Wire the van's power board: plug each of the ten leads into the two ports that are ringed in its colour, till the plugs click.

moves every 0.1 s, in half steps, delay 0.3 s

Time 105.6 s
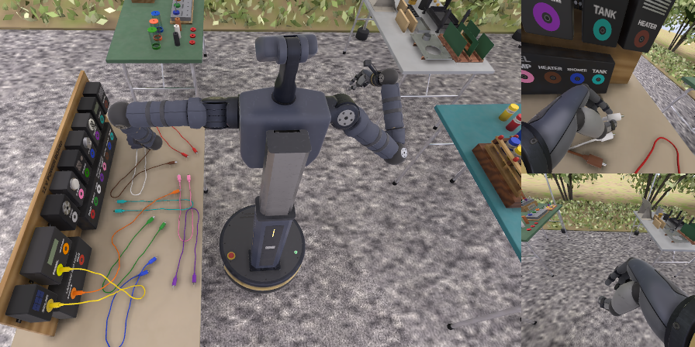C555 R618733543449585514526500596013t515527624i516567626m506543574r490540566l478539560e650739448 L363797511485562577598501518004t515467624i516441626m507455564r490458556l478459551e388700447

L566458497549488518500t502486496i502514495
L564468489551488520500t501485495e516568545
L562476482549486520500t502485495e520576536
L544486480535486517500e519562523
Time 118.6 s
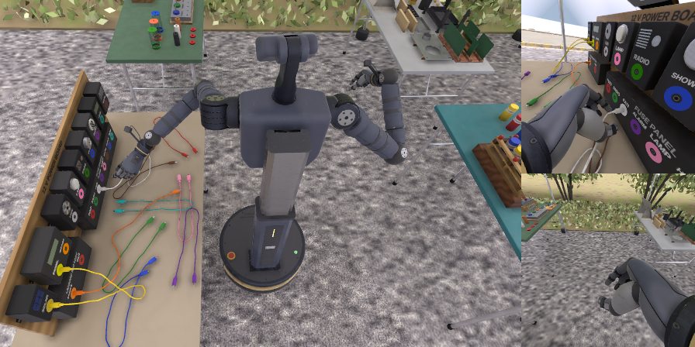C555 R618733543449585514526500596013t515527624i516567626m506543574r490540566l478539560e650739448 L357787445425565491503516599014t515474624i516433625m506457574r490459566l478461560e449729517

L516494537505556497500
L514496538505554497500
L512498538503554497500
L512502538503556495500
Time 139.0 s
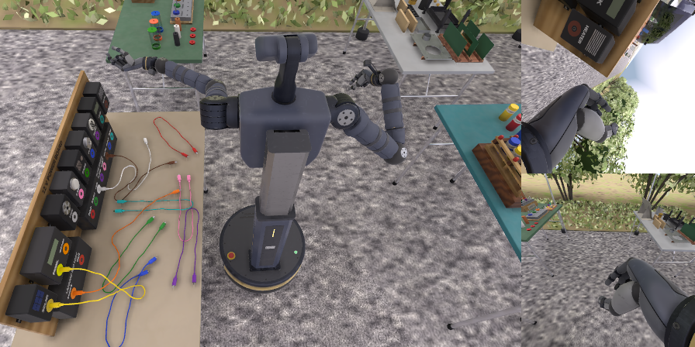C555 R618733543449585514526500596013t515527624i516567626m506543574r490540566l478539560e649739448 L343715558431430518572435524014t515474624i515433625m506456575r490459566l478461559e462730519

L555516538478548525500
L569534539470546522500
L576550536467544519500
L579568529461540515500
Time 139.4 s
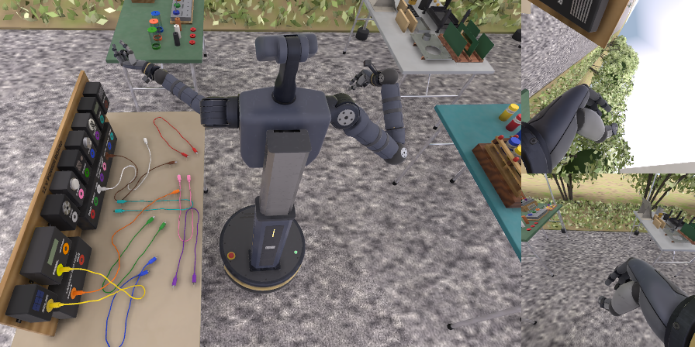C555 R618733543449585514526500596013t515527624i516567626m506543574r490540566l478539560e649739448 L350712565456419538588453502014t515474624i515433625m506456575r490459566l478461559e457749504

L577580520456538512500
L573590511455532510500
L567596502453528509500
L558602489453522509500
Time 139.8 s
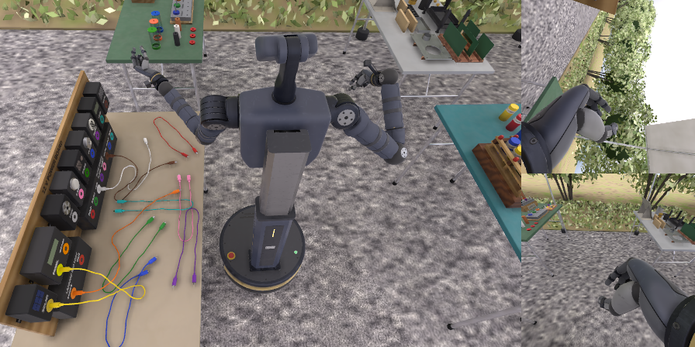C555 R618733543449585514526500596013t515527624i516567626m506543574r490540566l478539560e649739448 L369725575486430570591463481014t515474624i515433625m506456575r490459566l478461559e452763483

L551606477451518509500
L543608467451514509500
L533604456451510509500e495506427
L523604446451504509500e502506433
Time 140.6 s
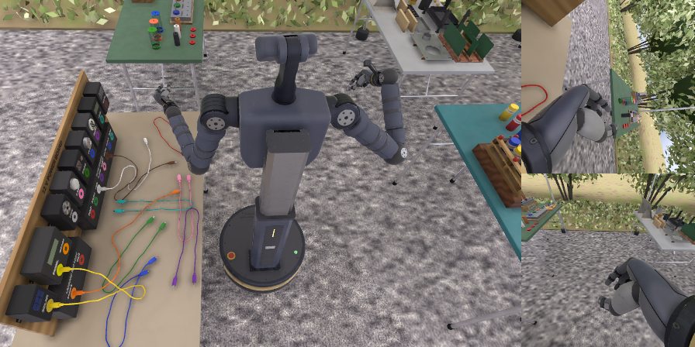C555 R618733543449585514526500596013t515527624i516567626m506543574r490540566l478539560e649739448 L390771566511494599590458488014t515474624i515433625m506456575r490459566l478461559e447771448

L475572408454486514500e513498452
L468562400456482514500e495490443
L463550397459480517500e495488445
L459540396459478517500e503490453
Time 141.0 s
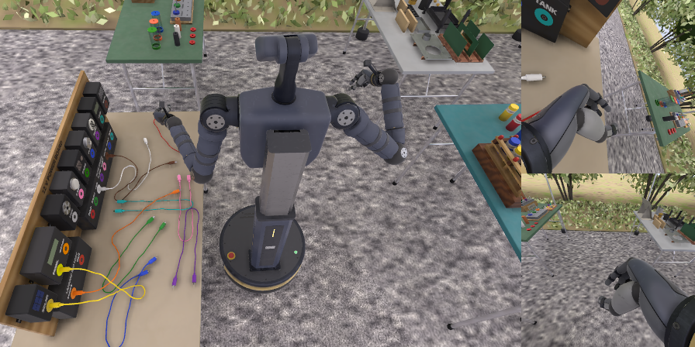C555 R618733543449585514526500596013t515527624i516567626m506543574r490540566l478539560e649739448 L388791548504530595593465507014t515474624i515433625m506456575r490459566l478461559e452771437

L460532402464478514500e498488458
L474518438477486509500e496490474
L491506477e498496491
Le502500500
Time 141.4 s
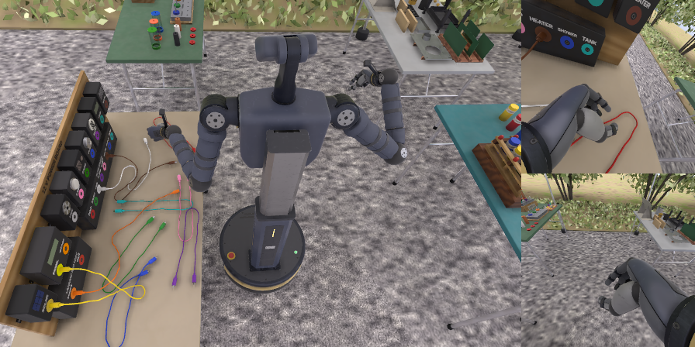C555 R618733543449585514526500596013t515527624i516567626m506543574r490540566l478539560e650739448 L380802525486557581594482530014t515474624i515433625m506456575r490459566l478461559e452769426

hold
hold
hold
L486504464488492505500
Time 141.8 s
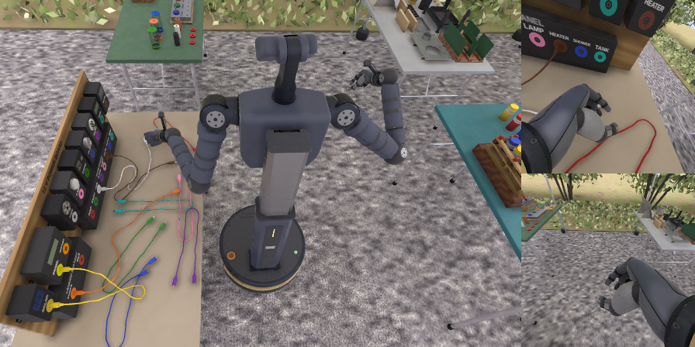C555 R618733543449585514526500596013t515527624i516567626m506543574r490540566l478539560e649739448 L377804519481562576593486534014t515474624i515433625m506456575r490459566l478461559e451768422

L473508430479484511500e513498480
L474508428479484511500e509496480
L479504448484488508500e498494483
L488502471490492506500e495494488
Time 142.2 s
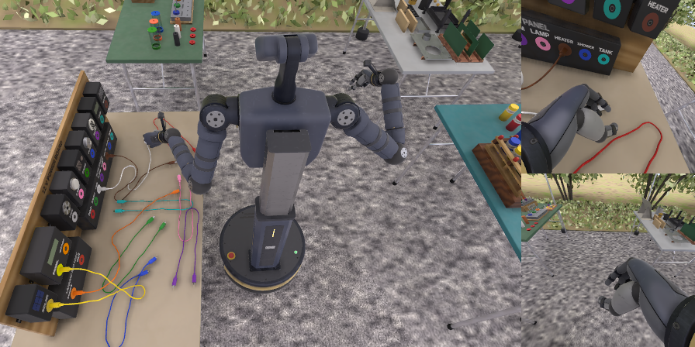C555 R618733543449585514526500596013t515527624i516567626m506543574r490540566l478539560e649739448 L375804514476565572592491539014t515474624i515433625m506456575r490459566l478461559e452768422

L495502488495496503500
L497502495
hold
hold
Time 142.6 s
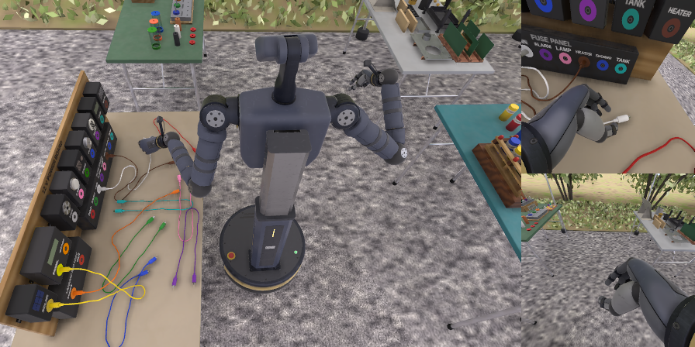C555 R618733543449585514526500596013t515527624i516567626m506543574r490540566l478539560e649739448 L371805504467570563589500546014t515474624i515433625m506456575r490459566l478461559e452767418

hold
L495504513500496500500
L488510526500494500500
L484520533500494500500
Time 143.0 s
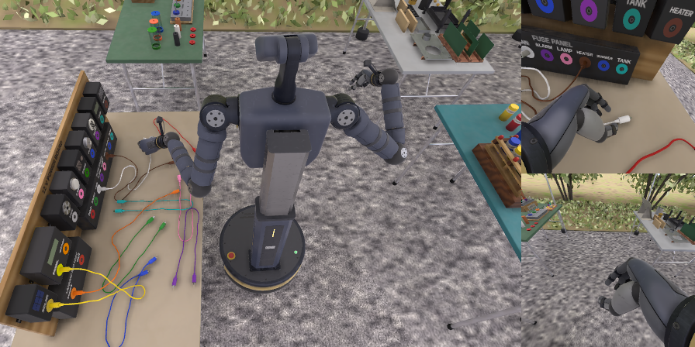C555 R618733543449585514526500596013t515527624i516567626m506543574r490540566l478539560e649739448 L371806504467571563589500546014t515474624i515433625m506456575r490459566l478461559e452767417

L484526533500494500500
L488530524
L492530515
L497524505
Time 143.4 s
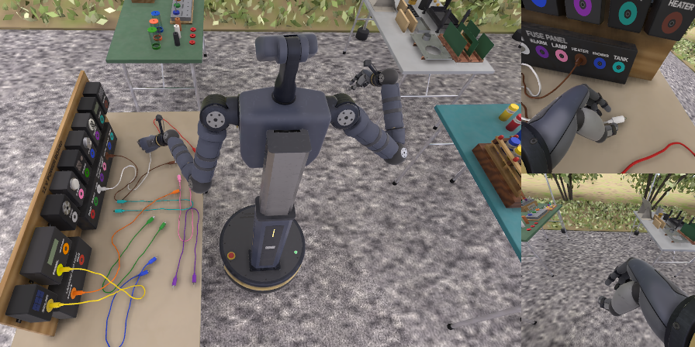C555 R618733543449585514526500596013t515527624i516567626m506543574r490540566l478539560e649739448 L368809509465571561587500550014t515474624i515433625m506456575r490459566l478461559e452769424

L500514502e495500503
L500508498
L500506498t499498500i500503500m500500499
Lt500493499i501508499m500500497r500500497l501500498
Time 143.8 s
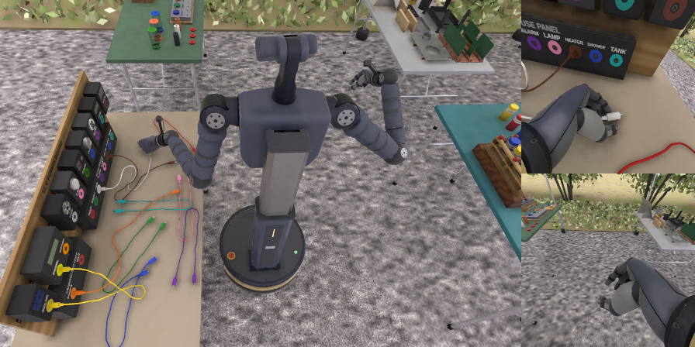C555 R618733543449585514526500596013t515527624i516567626m506543574r490540566l478539560e649739448 L367814512464570561586500551014t516474624i515433625m506456575r490459566l478461559e451770430

Lt500490498i501510497
Lt500487497i501513496m500500497r500500497l501500497
Lt499489497i501510497m500500497r500500497
Lm500500497r500500497l500500498
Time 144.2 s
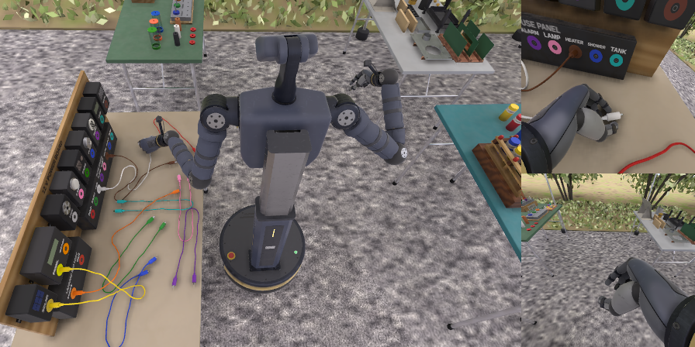C555 R618733543449585514526500596013t515527624i516567626m506543574r490540566l478539560e649739448 L367814512464570561586500551009t516470624i516437625m506456573r490459565l479461558e451770429

Lm500500497r500500497l500500498
Lt499490497i501509497m500500497r500500497l500500498
Lm500500497l500499498
Lm500500497r500499497l500499498
L500500500
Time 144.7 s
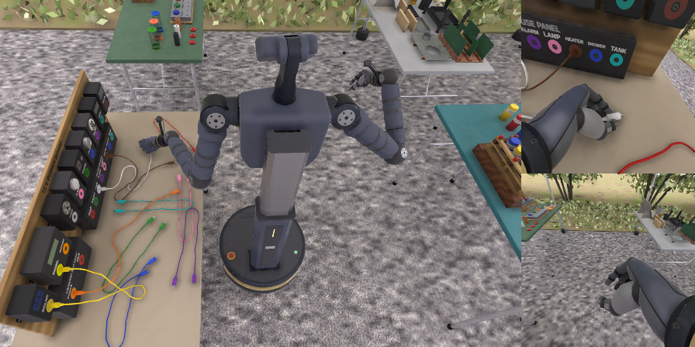C555 R618733543449585514526500596013t515527624i516567626m506543574r490540566l478539560e649739448 L367814512464570561586500551003t517467623i516441624m507456569r490460561l479460556e451770429

L500496498t499489497m500500497l500499498
L500488498t499492498i501508498m500499498r500499499
L499476498t500496499i501504499m500499498
L500450490500498500500t500498500i500503500m500499500r499498499
L503426480500496500500m500500501r499499500l500500501e494492474
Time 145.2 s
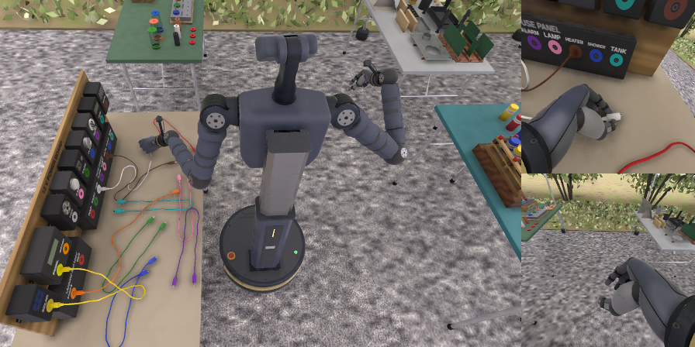C555 R618733543449585514526500596013t515527624i516567626m506543574r490540566l478539560e649739448 L367814512464571561586500551003t516466623i516441624m507456564r490459557l478459552e451770429

L504412466498490501500t500496499i500504499r500500501e496492472
L504408456498484501500t500494498i501506498r500500501e503494478
L505412446498480501500t500493498i501507498l501500500e510496482
L507416438498478501500t501492497i502509497m500500499r500499499l501500499e512498482
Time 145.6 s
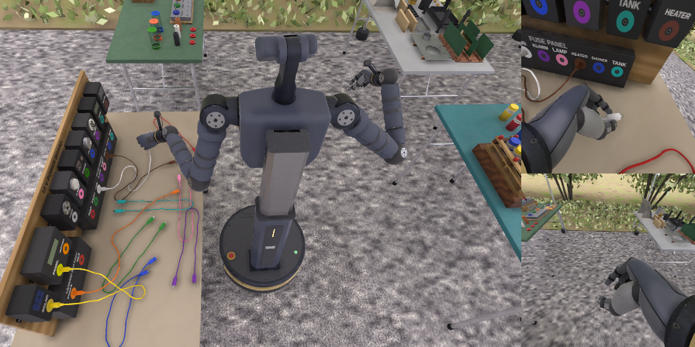C555 R618733543449585514526500596013t515527624i516567626m506543574r490540566l478539560e650739448 L367802509463571560585500553005t516467624i516440625m507455564r490457557l478459552e450769426

L506424430496476501500t501490498i502510497e507496479
L505430425495476503500t501489497i502511496e493488470
L504436421495476503500i501512496e486482462
L503442418496474501500t501487496i501513496e495484468
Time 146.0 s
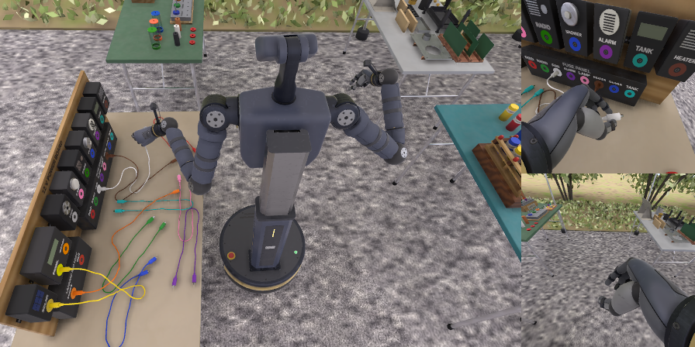C555 R618733543449585514526500596013t515527624i516567626m506543574r490540566l478539560e649739448 L368783496454571552576502564003t516466623i516441625m507455563r490457557l479459552e452768421

L499450416496474501500e504490476
L494456412496472501500e507492479
L489464409496472501500e507494479
L485472408496472501500e507492479
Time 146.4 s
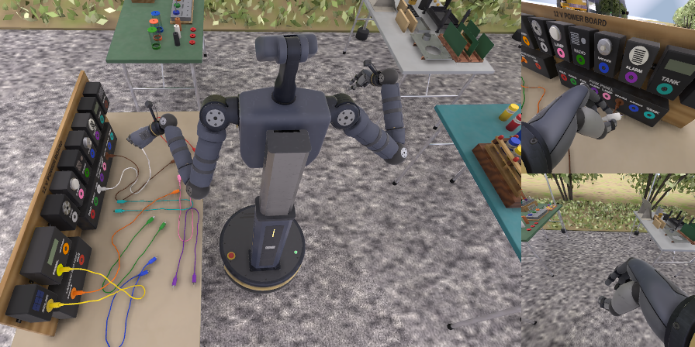C555 R618733543449585514526500596013t515527624i516567626m506543574r490540566l478539560e650739448 L369770479444572541564505577003t516466624i516441625m507455563r490457557l479459551e451765414

L483480408496472501500e507492479
L483480406496474501500t501492498i501508497r500500499e509490478
L488482405494474501500t501494498i501507497e512490476
L494484404494474501500t501496499i501505498e514488477
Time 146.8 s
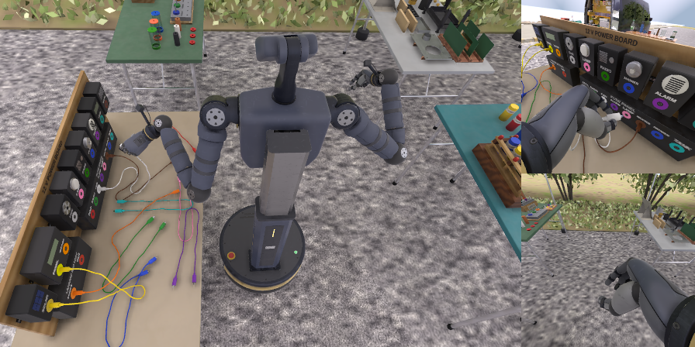C555 R618733543449585514526500596013t515527624i516567626m506543574r490540566l478539560e649739448 L367763459437573527547508588003t516466624i516441625m507455563r490457557l479459551e453763410

L498486403496474501500m500500501r500500501l500500501e516488475
L501486402496474499500t500495499m500500502e518488476
L507488403494474499500e520490478
L511490404494472499500e522488478
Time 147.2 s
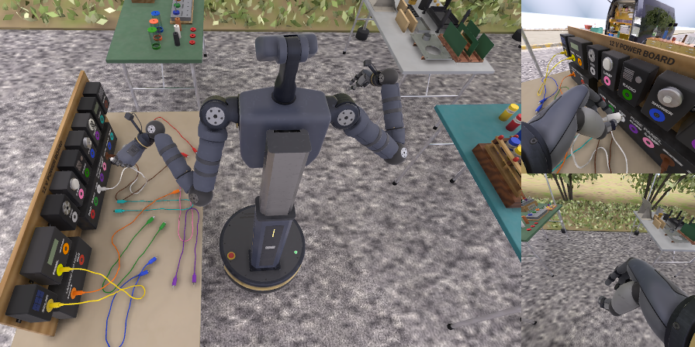C555 R618733543449585514526500596013t515527624i516567626m506543574r490540566l478539560e649739448 L365759438433573512530511595004t516467624i516441625m507455563r490457556l479459551e455761405

L511494404496472499500e525498491
L507498403496472499500
L497508407494472499500t500494498r500501501
L487516408494472499500e498494491
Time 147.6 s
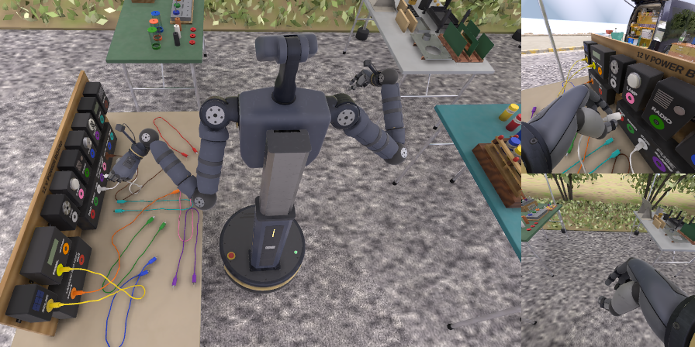C555 R618733543449585514526500596013t515527624i516567626m506543574r490540566l478539560e649739448 L366757417433574497511514598004t516467624i516441625m507455565r490457557l478459552e460759399

L473524413494474499500e483494494
L464528419496474499500e472494497
L458530435496480499500t500493498i501506498r499499499
L452526450498488500500t500492498i501508498m500500499
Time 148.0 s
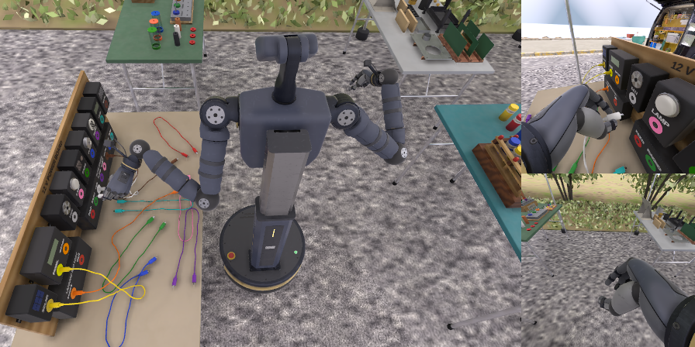C555 R618733543449585514526500596013t515527624i516567626m506543574r490540566l478539560e649739448 L365759396436575481491517598004t516467624i516441625m507455565r490458558l478459552e462758399

L456520467498494500500t500491497i501509497r500499498l500500499
L465510483t501489497i502511497
L477502494t500491497i501509497m500500499
L488500497500500500500t500496499i501505499
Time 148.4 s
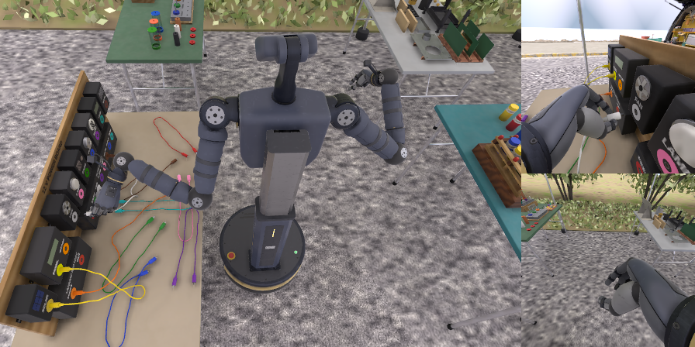C555 R618733543449585514526500596013t515527624i516567626m506543574r490540566l478539560e649739448 L356765382440575472479519596003t517466624i516441625m507455564r490457557l478459552e456757399

Lr500500501
Lt500495499m499500501l501500501
hold
hold
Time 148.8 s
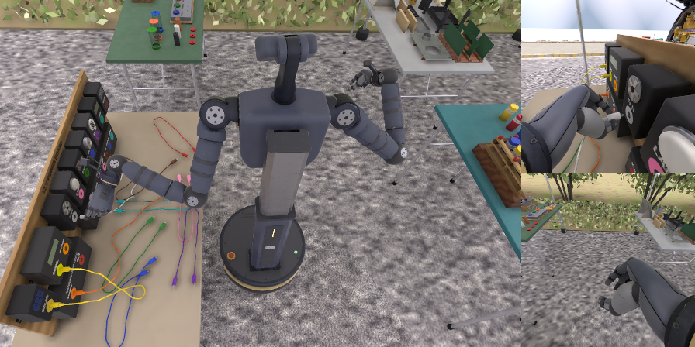C555 R618733543449585514526500596013t515527624i516567626m506543574r490540566l478539560e649739448 L352766381440575471479520596004t517466624i516441625m507455563r490457556l478459551e451757399

L496498499501510496500
L490498498501520494500
L488498497e505486481
L488500499e494492490
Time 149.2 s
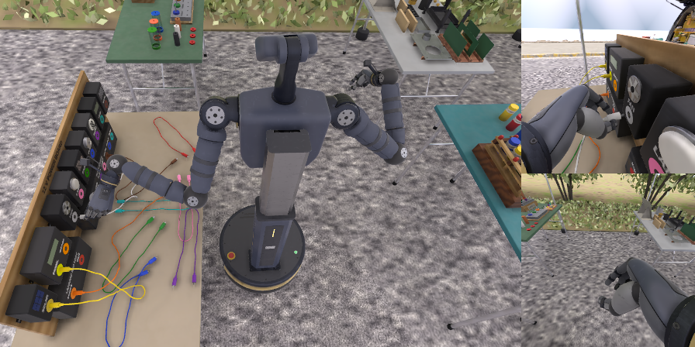C555 R618733543449585514526500596013t515527624i516567626m506543574r490540566l478539560e649739448 L352766381440575471479520596004t516467624i516441625m506455564r490457557l479459552e451757399

L485500501
L487500501500498500500
hold
L496500501t501494498i501507498
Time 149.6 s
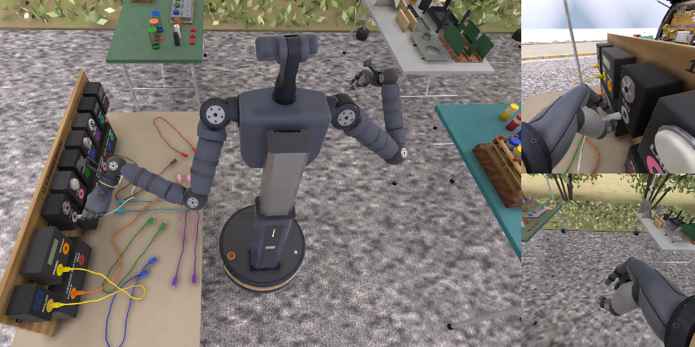C555 R618733543449585514526500596013t515527624i516567626m506543574r490540566l478539560e649739448 L350766381439576477488520597004t516467624i516441625m506455564r490457557l479459552e452754396

Lt502492498i501508497
Lt502491497i501510496m500500499r499500499l500500499
Lt502489497i502512496
L496500499500498500500t502487496i502512496
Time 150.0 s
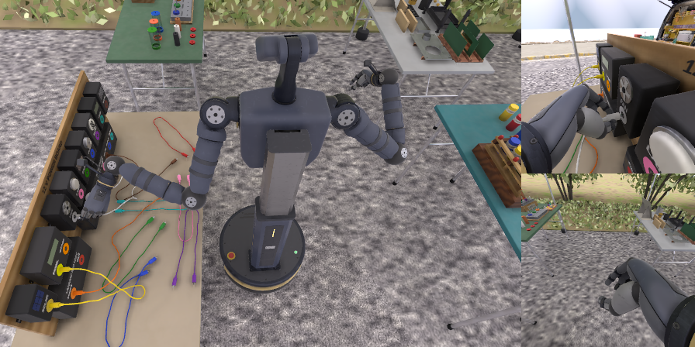C555 R618733543449585514526500596013t515527624i516567626m506543574r490540566l478539560e650739448 L349765381440576477487520597003t516466624i516441625m506455564r490457557l479459552e450754397

L494500499
L492502500500496502500i502513496
L492502500500494502500t503487496
hold
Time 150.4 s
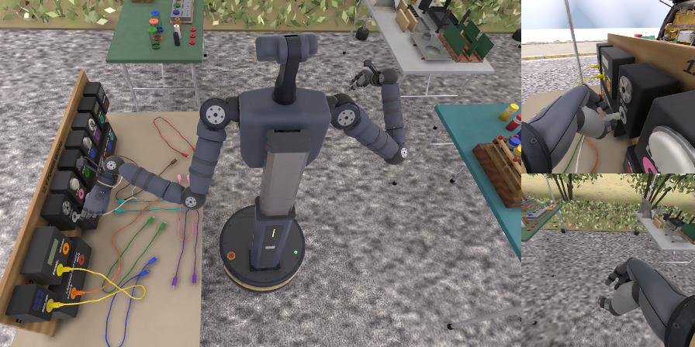C555 R618733543449585514526500596013t515527624i516567626m506543574r490540566l478539560e650739448 L349765381440576476486519597003t516466624i516441625m506455563r490457557l478459551e450755397

hold
hold
L496500501t502494498i501507498
L500500502t500500499i500501500
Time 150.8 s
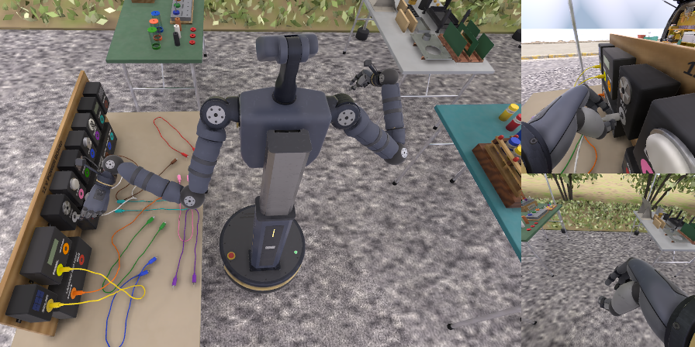C555 R619733543449585514526500596013t515527624i516567626m506543574r490540566l478539560e650739448 L348765380440576474483520597002t515466624i516441625m506455563r489457557l478459551e448755398

L501500502t500502500i500499500
Lt500502500i500497500
L502500500t500503500i500496499
Lt500505500i499494500m500500502r500500502l500501501
L502500500m500501505r500502504l501503503
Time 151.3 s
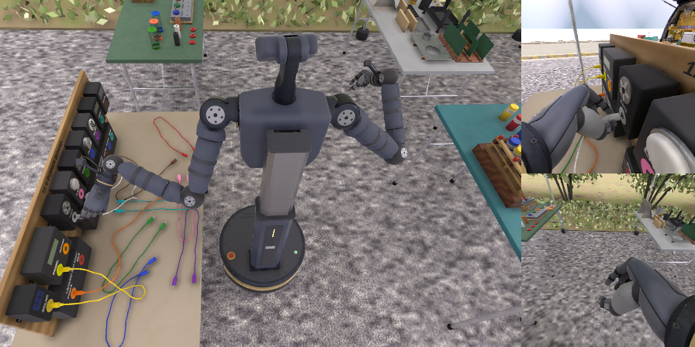C555 R618733543449585514526500596013t515527624i516567626m506543574r490540566l478539560e650739448 L348765381440576474483520597004t515467624i516440626m506455563r489457557l478459551e449755398

Lm500501504r500501503l501502505
Lt500501501i500499500m500501507r501503504l500501503
Lr501502504l500500502
Lm500500505l500500502
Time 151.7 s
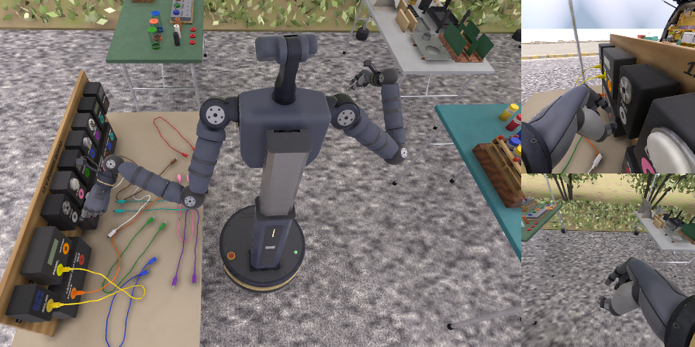C555 R618733543449585514526500596013t515527624i516567626m506543574r490540566l478539560e650739448 L349765381440576474483520597012t515472624i515434625m506456565r490458558l478460552e449755398

Lr500500502
Lm500500502r500500502l501500502
hold
L504498499r500499502l501500502
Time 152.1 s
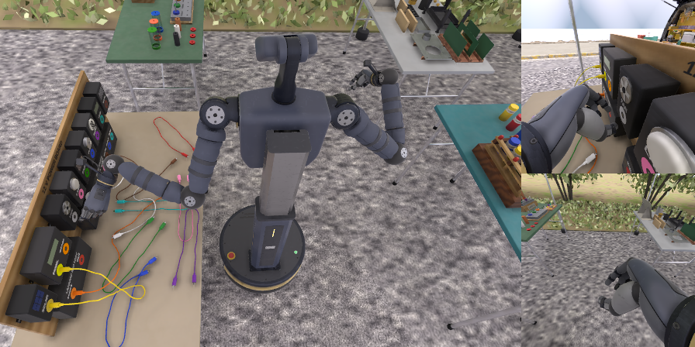C555 R618733543449585514526500596013t515527624i516567626m506543574r490540566l478539560e650739448 L349765381440576474483520597013t515473625i515433625m506457572r491461563l478461556e449755398

L512494501m500499501
L532496505502498500500l500500501
L559504512505492503500e544514504
L574524516509486506500e560524514
